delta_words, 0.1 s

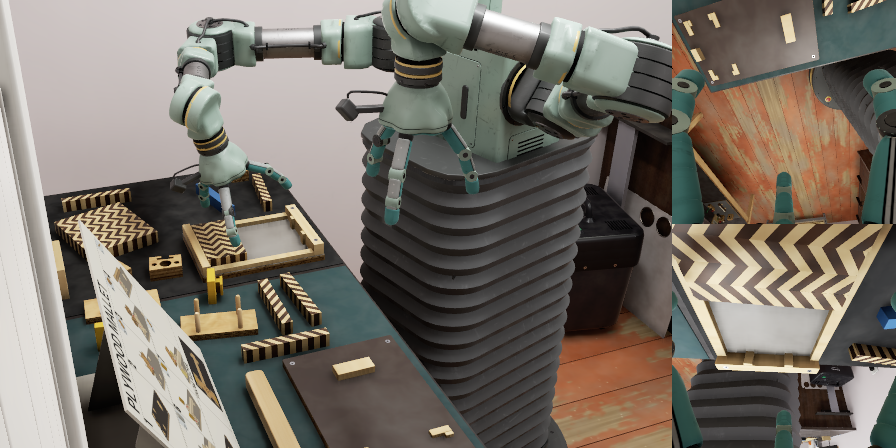R -172 736 1418, 30 94 14, 4 -16 99, 142, tips 0 -97 137, 84 49 137, -84 49 137. L 104 490 1014, 0 100 0, -61 0 80, 142, tips 0 82 147, 71 -41 147, -71 -41 147. Base. Camera 812, 0 47 88, 100 0 0

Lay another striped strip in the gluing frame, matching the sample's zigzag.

R left 58 up 7 away 40 ccw 15t500500500i500500500m500500500 L right 0 tipaway 0 B500500500
